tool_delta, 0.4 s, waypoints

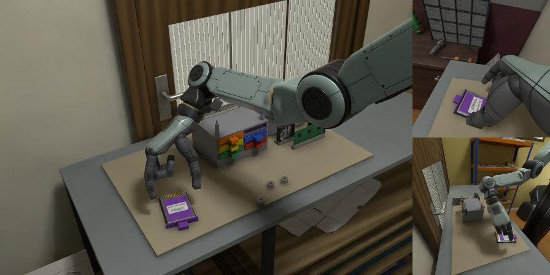R -106 578 712, 12 90 -43, -96 -1 -28, 55, tips 19 5 149, 19 107 150, 8 53 89, -13 49 79. Base. Camera 654, -3 53 85, 100 6 0

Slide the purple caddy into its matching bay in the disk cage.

R509500484500500500501t500499500i500500500m500500500r500500500 B500500500
